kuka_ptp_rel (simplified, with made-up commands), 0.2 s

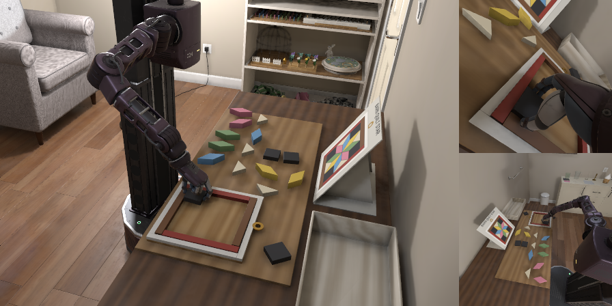R joints 71 86 -106 88 101 -25 -19, 404 -468 39, -9 -3 -100, 98 19 -10, 52, tips 13 7 104, 20 72 105, 5 72 105, -8 35 51, -18 34 46. Torso joints 644. Base. Camera 920 -1322 824, -36 76 -54, 89 45 3

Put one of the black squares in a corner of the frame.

PTP_REL {A1 0.01, A2 0.01, A3 0.01, A4 0.12, A5 -0.25, A6 0.00, A7 0.27}
GRIP(54.3)
SET_thumb({thumb_x -0.3, thumb_y -4.6, thumb_z 0.0})
SET_index({index_x 0.1, index_y 4.7, index_z 0.0})
SET_middle({middle_x -0.1, middle_y 3.6, middle_z 0.3})
